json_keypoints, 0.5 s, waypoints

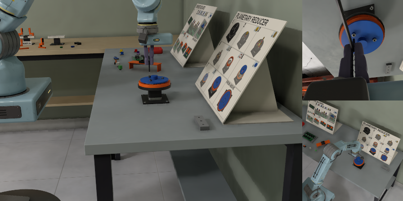R 557 -95 124, 0 0 -100, 100 -1 0, 3. Camera 469 -1267 349, 8 95 -29, 100 -9 -2
{"arm": {"points": [556.9, -94.2, 244.0, 545.3, -94.6, 124.0, 568.8, -94.9, 124.0]}}

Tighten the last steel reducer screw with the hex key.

{"arm": {"points": [556.2, -96.3, 243.7, 550.6, -104.7, 123.7, 563.1, -89.1, 123.7]}}
